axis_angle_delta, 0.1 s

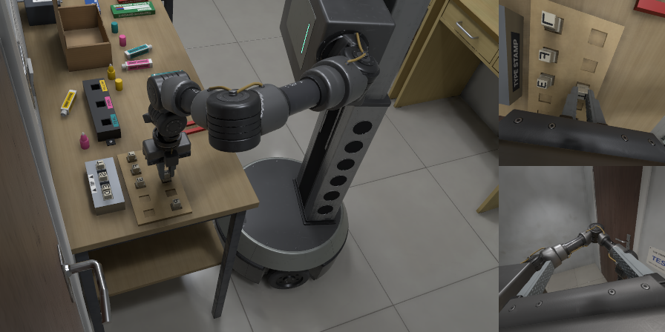R 315 65 495, -4 100 -7, 100 4 6, 110. L 495 289 39, 0 1 -100, -96 -28 0, 16. Base. Camera 535 1114 1070, -20 -62 -76, -98 14 14

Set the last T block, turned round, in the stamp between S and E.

right position: 0.0 0.0 0.0
left position: 0.1 0.0 2.3; rotation: 0.00 0.00 1.00 16.2; gripper: 1.1
base: 0.0 0.0 0.0
